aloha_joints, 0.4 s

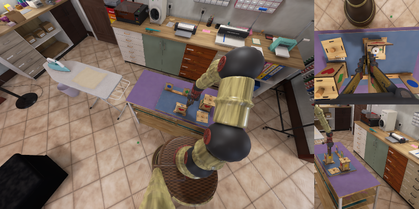R joints 13 15 39 101 1 25 7, 497 -103 158, 0 1 -100, 36 93 1, 3. Torso joints 410. Base. Head 0 62. Camera 42 190 1022, 46 0 -89, 0 -100 0
[0.226, 0.258, 0.682, 1.767, 0.024, 0.431, 0.119, 0.02, 0.410, 0.000, 0.000, 0.000, 0.000, 1.084]

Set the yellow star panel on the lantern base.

[0.220, 0.269, 0.688, 1.762, 0.026, 0.420, 0.122, 0.00, 0.410, 0.000, 0.000, 0.000, 0.000, 1.081]
